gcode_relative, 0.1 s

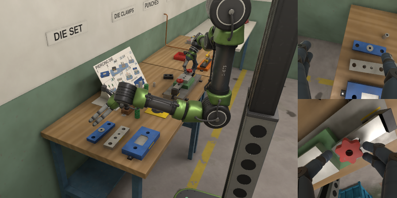R 325 -683 102, 1 0 -100, -57 -82 0, 56, tips 0 -37 146, 12 36 146, -12 36 147. L 539 232 231, 67 0 -74, 0 -100 0, 126, tips 0 75 145, 12 -74 147, -12 -74 147. Base. Camera 31 1072 869, 28 -82 -50, -94 -34 3

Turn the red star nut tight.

T1 G91 G1 X0.0 Y0.0 Z0.0 A0.0 B0.0 C0.0 S56.5
